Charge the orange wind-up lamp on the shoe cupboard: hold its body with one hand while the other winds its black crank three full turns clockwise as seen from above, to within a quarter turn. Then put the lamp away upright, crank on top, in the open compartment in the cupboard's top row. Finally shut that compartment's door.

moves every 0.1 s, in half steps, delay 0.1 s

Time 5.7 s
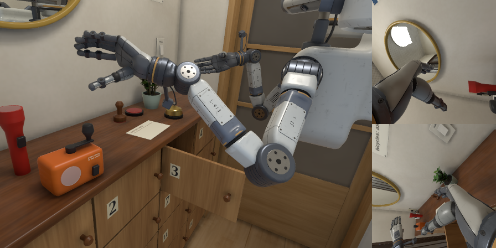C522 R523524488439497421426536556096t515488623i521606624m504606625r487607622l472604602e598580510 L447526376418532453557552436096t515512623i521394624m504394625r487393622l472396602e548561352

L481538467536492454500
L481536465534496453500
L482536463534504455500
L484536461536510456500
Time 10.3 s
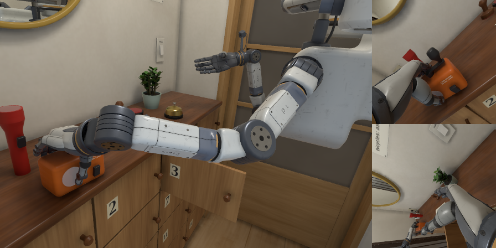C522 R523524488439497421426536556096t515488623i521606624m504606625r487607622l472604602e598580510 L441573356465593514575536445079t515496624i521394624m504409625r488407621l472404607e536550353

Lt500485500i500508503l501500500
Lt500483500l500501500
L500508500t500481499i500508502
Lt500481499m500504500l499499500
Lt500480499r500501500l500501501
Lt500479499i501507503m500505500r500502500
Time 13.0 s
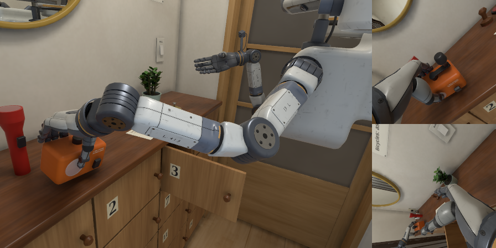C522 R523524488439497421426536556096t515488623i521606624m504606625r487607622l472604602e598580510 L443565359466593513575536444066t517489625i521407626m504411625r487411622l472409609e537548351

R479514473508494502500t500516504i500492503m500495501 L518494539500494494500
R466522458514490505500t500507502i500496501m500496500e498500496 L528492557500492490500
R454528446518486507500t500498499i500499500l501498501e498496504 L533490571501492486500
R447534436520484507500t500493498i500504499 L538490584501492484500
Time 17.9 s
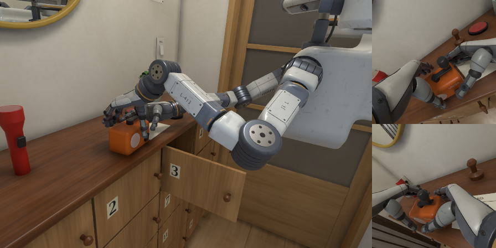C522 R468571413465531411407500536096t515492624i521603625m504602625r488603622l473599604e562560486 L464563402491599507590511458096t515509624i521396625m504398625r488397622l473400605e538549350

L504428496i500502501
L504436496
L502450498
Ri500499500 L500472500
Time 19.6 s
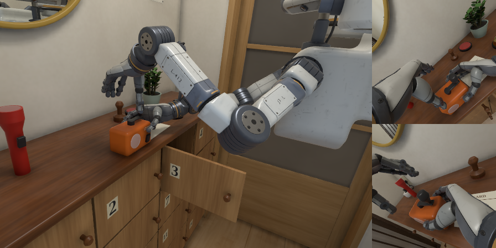C522 R468572412464531412407500538073t515501624i521588625m504590625r488590622l473586609e564562483 L462548405489598516571520432096t515509624i521398625m504398625r488397622l473400605e531544354

Ri500495500m500495500r500495500 L492494510506532506500
Ri501500500m500495500r500495500 L492494510506532506500
Rt500503500i500499500m499500500r500495500 L492496510504532506500
R500498500t501518501i500493500m500498500r500499500 L491494512504532506500
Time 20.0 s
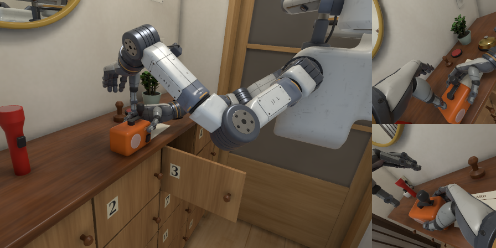C522 R468572412464531412407500538071t515500624i521586625m504585625r488585622l473587609e564562483 L461547407489597523551526418096t515509624i521398625m504398625r488397622l473400605e527544359

Rt501532498i499485499m500494499r500497500l500499500 L493494512504528506500
Rt502540494i499480497m501489498r500495500l500498500 L496496508504522506500
Rt503537495i499479498 L496498504504516504500
Rt503538494i500477497m500487498r501493499l500498500 L496498502502510502500
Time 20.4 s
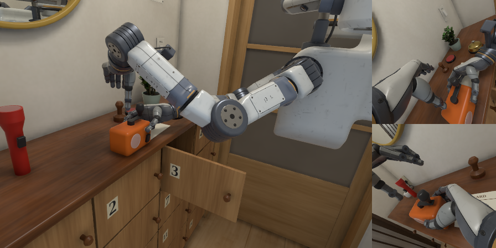C522 R468572412464531412407500538065t515506625i521585625m504586625r487586622l473586609e564562483 L459546409490595529533531411096t515509624i521398625m504398625r488397622l473400605e523543364

hold
Rt503538493l500498500
hold
L500500500
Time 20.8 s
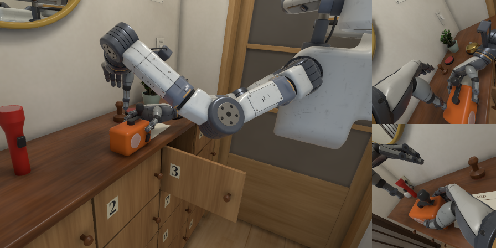C522 R468572412464531412407499538064t515506624i521585625m504585625r488585621l473585609e564562483 L459546410490595530530531410096t515509624i521398625m504398625r488397622l473400605e523542365

Rl500497501 Lt500512496i500498499m500515500r500511501l499509504
Lt501520491i501511502r499516502l495511505
Lt502520491i501513503m498509503r496516501l497514505
Rt502538494l500499500 Li500515502m499515498r497516500l498514504
Li499510501m501515498r499515499l499514503
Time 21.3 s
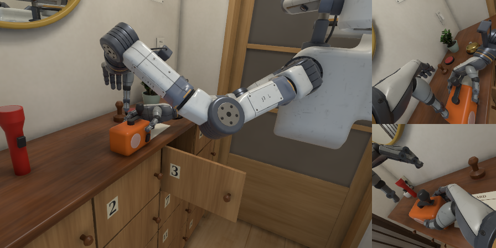C522 R468572412464531412407499538064t515506624i521585625m504585625r488585621l473585609e564562483 L459546410490595529530531410096t517527617i522411628m503415626r484417623l469417611e523542364

Lm501515497r501515498l499514502
Li500505500m501514496r502514497l502514501
Lm501514495r502514496l504513500
Li500503499m501513494r502513495l505513499
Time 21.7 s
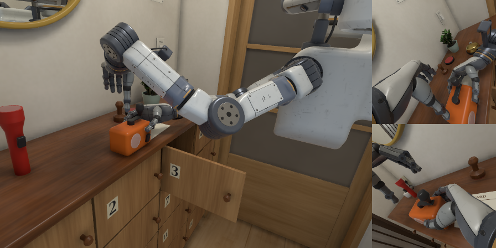C522 R468572412464531412407499538065t515506624i521585625m504585625r488585621l473585609e564562483 L459546410490595529530531410086t518527617i521418628m504434622r486435621l469433613e523542364

Li500503499m500513493r502513494l505512498
Li500504499m500512493r502512493l504509498
Li500505499m500511492r502512493l503507498
Li500505499m501510491r502511492l502506498
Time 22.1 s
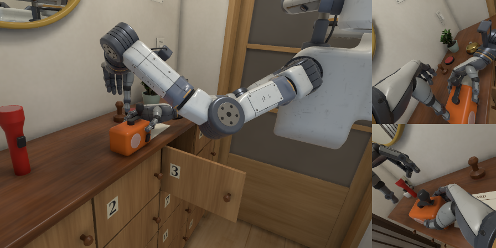C522 R468572412464531412407499538065t515506624i521585625m504585625r488585621l473585609e564562483 L459546410490595529530531410074t518527617i521424627m504452611r489454611l476448611e523542364

L502506500i500504499m501510491r501510491
L504520500m501509490r501510491l501503498
L506530500500498498500m500508490r501509490l502502499
L506530500m500507489r501508490l502503498
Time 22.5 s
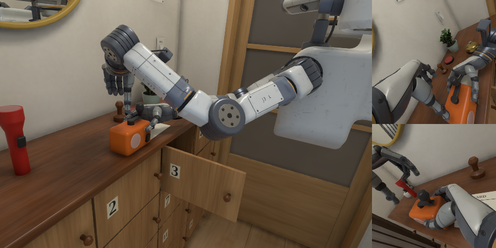C522 R468572412464531412407499538065t515506624i521585625m504585625r488585621l473585609e564562483 L459548410490595529530531410067t518527617i521428626m506463600r490465601l477454608e524545363

L504528500m500505491r501506491l502503498
L504528500m500503492r501503493
L502526500m500501494r500501494l501502498
L500524500m500499495r500500495l501502498
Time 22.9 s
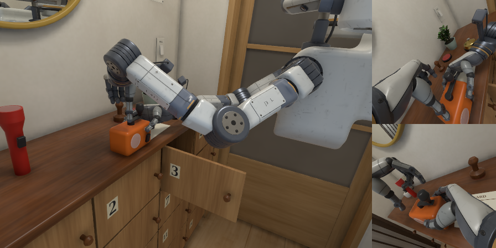C522 R468572412464531412407499538065t515506624i521585625m504585625r488585621l473585609e564562483 L460555410490595529531531410064t518528616i521428626m506469587r491472589l479457606e526548362

L508518502m500499496r500500495l501502498
L520512507m500499496r500500495l502503497
L534506505m500499496r500499495
L546502500m500498496r500499496l501502497
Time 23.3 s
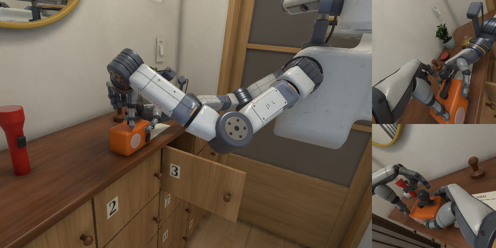C522 R468572412464531412407499538065t515506624i521585625m504585625r488585621l473585609e564562483 L463558411490595529531531410065t518528616i521428626m506468582r491472583l480460603e530551360

Rt501538494m501487498r500494500l500497500 L557500486m500498497r500499496l501502497
L559500469m500499498r500499496l502502497
L550500452i499500499r500498496l502503496
L535500437i499501499r500498496
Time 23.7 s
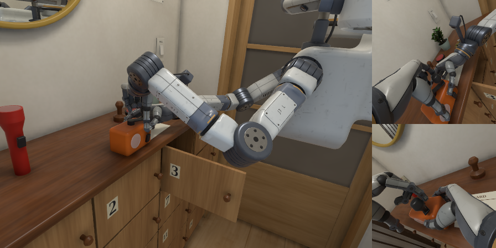C522 R468572412464531412407499538065t515506624i521584625m504585625r487585622l473585609e564562483 L476558405490595529530531410067t518528616i521427626m506466578r491470576l482464599e540553352

L515502429i499502498l501502496
Ri499478497l500496501 L491502428i500503499l501502496
L469502435i501503500l501502496
L450500450i501503501l502502496
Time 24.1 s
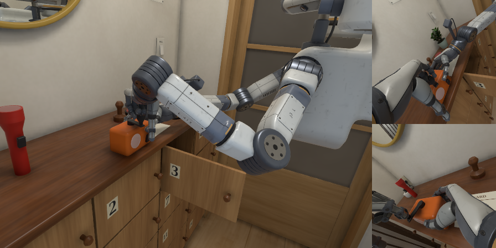C522 R468572412464531412407499538065t515506624i521585625m504585625r487585622l472584609e564562483 L475558390490595530530531410066t518528616i521429624m506466578r491469573l481466594e542551349

Rl500498500 L439502471i501502501l502502496
L432500489i501500501l502502496
L434500507i500497502l502502496e446466536
L437500529i499494501l502501496
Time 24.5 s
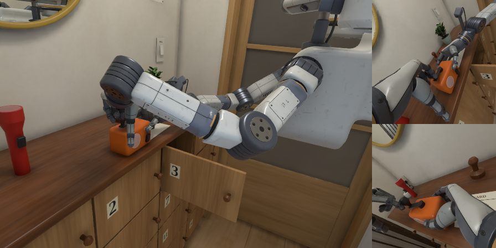C522 R468572412464531412407499538064t515506624i521585625m504585625r487585622l472584609e564562483 L463558386491595530530531410065t518528616i522430626m506466578r491469573l482468591e531543354

Rl500496501 L446498548498500502500i498493500l502501496
L463496562i497493498l502501496
L481498565i498494498l502501496
Rl500498500 L499498558i499498498l502501496
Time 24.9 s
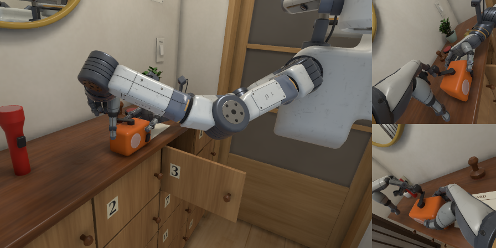C522 R468572412464531412407499538065t515506624i521585625m504585625r487585622l472584609e564562483 L453558398491595529530530410069t518528616i519423625m506466578r491469573l482469586e523542364

L512498549i502504499l501500496
L519500533i503506500l501500496
L517500521l501500496
R500500500 Ll502500496
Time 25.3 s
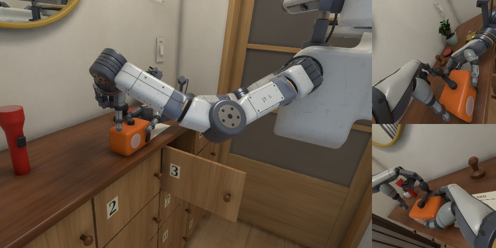C522 R468572412464531412407499538065t515506624i521584625m504585625r487585622l472584609e564562483 L456558406490595529530530410067t518528616i521427624m506466578r491469573l482470581e525545363

Rl500496501 L502498502i500501500l502500496
Li500502500l502500496
L500500500i501503500l502500496
Rl500498500 L504500504l501499496
L511500513l501499496
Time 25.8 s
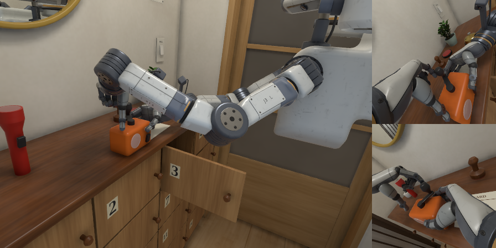C522 R468572412464531412407499538065t515506624i521584625m504585625r487585622l472584609e564562483 L456558406490595529530531410066t518529616i522430624m506466578r491469573l482470576e525545363

L523500519l501499496
L537500522l501499496
Rl500496501 L549500516l501499496
L560500501l501499496
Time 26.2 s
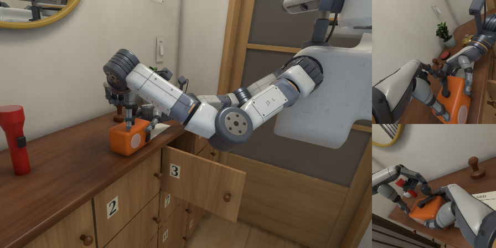C522 R468572412464531412407499538065t515506624i521584625m504585625r487585622l472584609e564562483 L464558411490595529530530410065t518529616i523431624m506466578r492469573l481469571e530548358

L565500483502500500500l501499496e556502444
Rl500498500 L560500463l501499497e556498448
L548500446500500498500e550504464
L531502431
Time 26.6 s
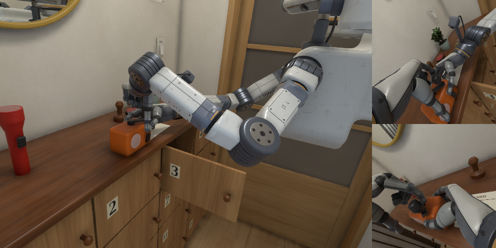C522 R468572412464531412407499538065t515506624i521584625m504585625r487585622l472584609e564562483 L476558404490595529530531410066t518529616i523430624m506466578r491469573l481468567e542549348

L509504428
Rl500496501 L485504429
L465502440
L448500456
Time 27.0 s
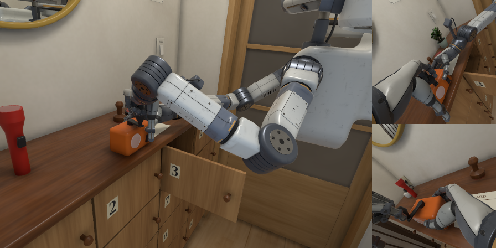C522 R468572412464531412407499538065t515506624i521584625m504585625r487585622l472584609e564562483 L474558389490595530530531410066t518529616i523430624m506466578r491469573l481468567e543548347

Ri500478497l500498500 L441502471
L438502491
L440500507
L443498526
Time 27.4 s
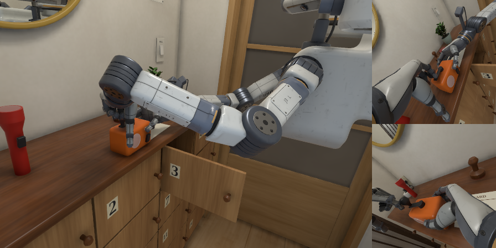C522 R468572412464531412407499538065t515506624i521584625m504585625r487585622l472584609e564562483 L463559386491595530531531410065t518529616i523431624m506466578r491469573l481468567e532541353

Rt500538494l500496501 L446498546
L459498562498500502500
L479498571
Rl500498500 L503498572
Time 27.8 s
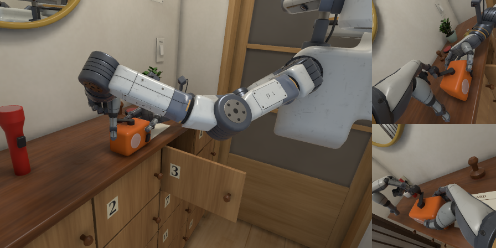C522 R468572412464531412407500538065t515506624i521584625m504585625r487585622l472584609e564562483 L453558398491595529531530410065t518529616i523431624m506466578r491469573l481468567e523541363

L523498569
L544498556
L560498537502500500500i500499500
Rm500488498l500496501 L569500515e552508444
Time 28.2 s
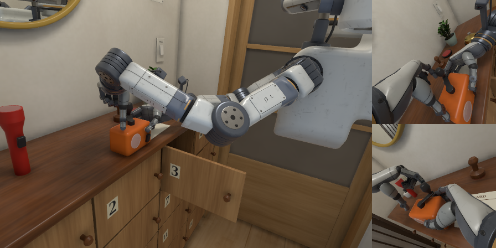C522 R468572412464531412407499538065t515506624i521584625m504585625r487585622l473585609e564562483 L461558410490595528531530410065t518529616i522431624m506466578r491469573l481468567e529546359

L572500493502500500500e559496438
L567500473
L556500454
Rl500498500 L541502438
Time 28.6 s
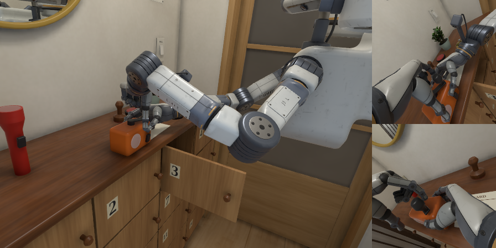C522 R468572412464531412407499538065t514506624i521584625m504585625r487585622l472584609e564562483 L474558407489595529531531410066t518529616i523430624m506466578r491469573l481468567e542546347

L519504427
L495504426
Rt501538494l500496501 L473502433
L458502450
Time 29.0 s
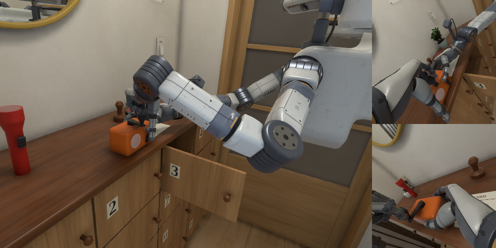C522 R468572412464531412407499538065t514506624i521584625m504585625r487585622l472585609e564562483 L476558392490595530530531410066t518529615i523429624m506466578r491469573l481468567e544546345

L451502470
Rl500497500 L449500482
L446500494
L446500508
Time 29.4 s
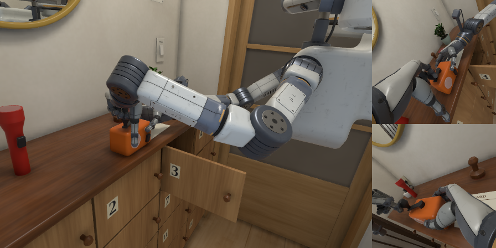C522 R468572412464531412407499538065t515506624i521584625m504585625r487585622l472584609e564562483 L465558385490595530530531410066t518529615i523430624m506466578r491469573l481468567e536540349

L447500522498500500500e444504556
L450498540
L457498558
L475498569
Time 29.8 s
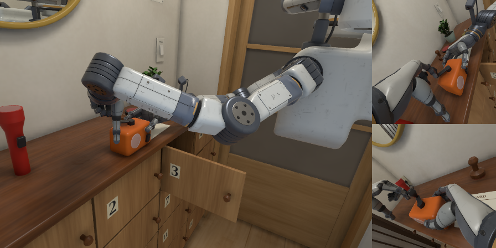C522 R468572412464531412407499538065t515506624i521584625m504585625r487585622l472584609e564562483 L454558393491595529531531410066t518529615i523431624m506466578r491469573l481468567e525540360

L493498574
L515498567
L534500556
L544500538
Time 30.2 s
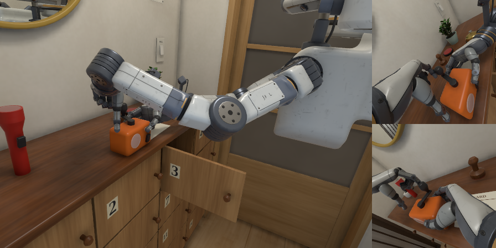C522 R468572412464531412407499538065t515506624i521584625m504585625r487585622l472584609e564562483 L455558406491595528531530410066t518529615i522431624m506466578r491469573l481468567e525544362

Rt502538494l500496501 L547498522
L540498510502500500500
L528500503
L516500499
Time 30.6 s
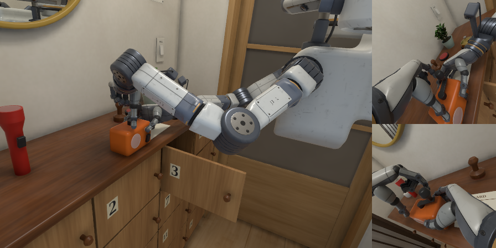C522 R468572412464531412407499538065t515506624i521584625m504585625r487585622l472584609e564562483 L465558411490595529531530410066t518529615i522430624m506466578r491469573l481468567e531547356

hold
hold
hold
hold
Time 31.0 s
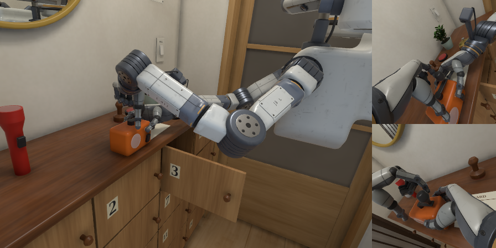C522 R468572412464531412407499538065t515506624i521584625m504585625r487585622l472584609e564562483 L466558411490595529531531410066t518529615i522430624m506466578r491469573l481468567e532547355

L500478500
L500454498
L501432482
R502496500 L504426464500502500500
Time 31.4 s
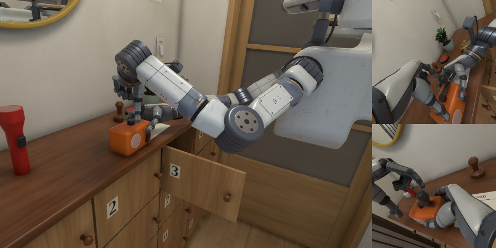C522 R468572412464531412407499538065t515506624i521584625m504585625r487585622l472584609e564562483 L466549409490595529531530410066t518529615i523430624m506466578r491469573l481468567e530543355

R506480502 L512448450504506498500
R516460507 L522480445510508496500
R541450518 L526512451512510495500
R565458531500496500500 L526530463512510493500e525508479
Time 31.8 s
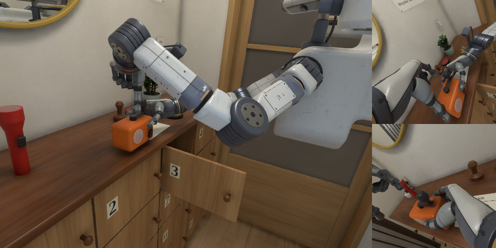C522 R474565415464532412407500538065t515506624i521584625m503585625r487585622l472584609e565563488 L470545398495593537526536411066t518529615i523430624m506466578r491469573l481468567e532540352

R582476542e547540562 L525538471512512493500
R592490544500494502500e560546559 L525540471512512495500
R596498544500494502500e565540565 L527540471512512495500
R596498544498494502500 L527540473512512495500
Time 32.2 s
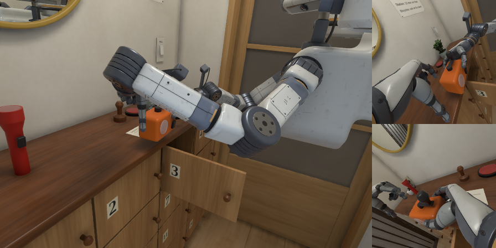C522 R492563423466532411406500535064t515506624i521584625m503585625r487585622l472584609e577572501 L476552392502589545520543412066t518529615i523430624m506466578r491469573l481468567e537544349

R596498544498494502500 L527544473512512495500
R598498544500492500500 L529548473512510495500
R598500544500492500500 L533554475512510495500
R596506544e590510552 L535560477512510497500
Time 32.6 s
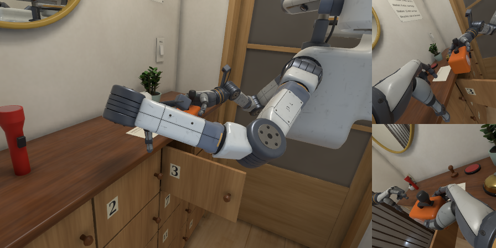C522 R513563433470532410405500532064t515506624i521584625m503585625r487585622l472584609e592575515 L482562387509584553515551416066t518529615i523430624m506466578r491469573l481468567e541550349

R586528544e611522527 L537568482512506501500
R574552539e626526505 L541576488510502502500
R551580530500500502500e617526481 L544586496510500504500
R525598519500504502500e598524464 L544592502508496508500
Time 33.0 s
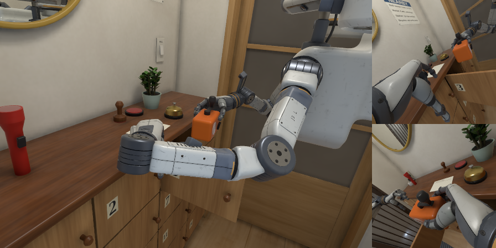C522 R528573441470531410405500531064t515506624i521584625m503585625r487585622l472584609e617580516 L491578385509579560512559420066t518529615i523430624m506466578r491469573l481468567e549560350

R509608514500506500500e574520455 L544596508506494510500
R505606512498508500500e558516454 L546598512506492510500
R505608512498508500500e542512460 L548598512507492512500
R506602508500508500500e523508471 L546592512507492512500
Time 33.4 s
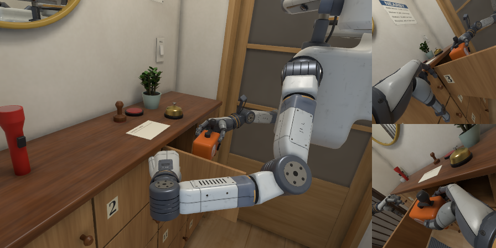C522 R530596444466531411407500536064t515506624i521584625m503585625r487585622l472584609e630584507 L500599387499576565511565425066t518529615i523430624m506466578r491469573l481468567e562570354

R504598510500508500500e511506480 L540584510506494510500
R504584508498506500500e496504492 L530566509504494508500
R502564506498506500500 L520542507
R500542506500504500500 L512522503
